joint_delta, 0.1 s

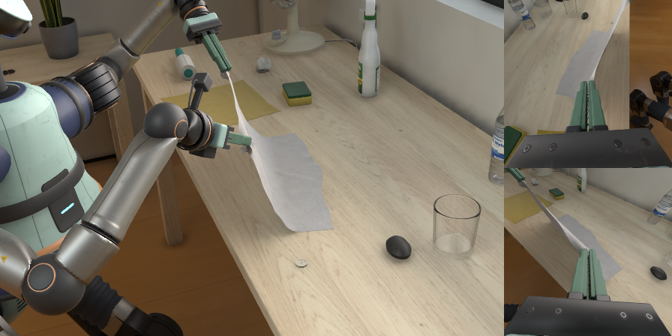R joints 75 5 -55 94 -102 65 -3, 426 184 195, 11 85 -52, 99 -13 0, 2. L joints 117 131 -72 106 -55 98 -42, 217 505 195, 67 -40 -63, -51 -86 0, 2. Torso joints 150. Camera 945 -752 745, -41 76 -50, 90 44 -7

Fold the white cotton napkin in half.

R442533463567437472544503 L513552434539472492445499
